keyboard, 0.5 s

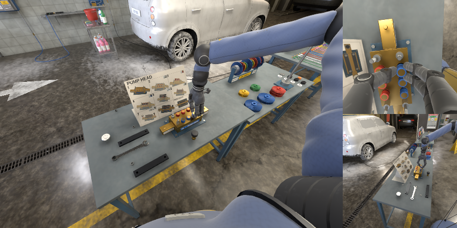R 141 596 583, 0 100 0, 36 0 -93, 14, tips 0 -18 176, 15 18 177, -15 20 177. Base. Head -15 46. Camera 696, 0 72 69, 100 0 0

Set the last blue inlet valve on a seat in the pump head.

> f4 x14
